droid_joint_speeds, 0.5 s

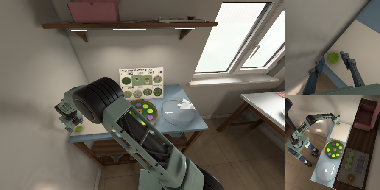R joints -63 51 6 77 -7 29 4, 312 655 63, 15 38 -91, 92 -39 -1, 63. Torso joints 369. Camera 3 144 673, 74 8 -66, 11 -99 0

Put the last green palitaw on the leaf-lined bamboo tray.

[0.00, 0.06, 0.00, 0.00, 0.00, -0.05, 0.00, 0.54, 0.000]
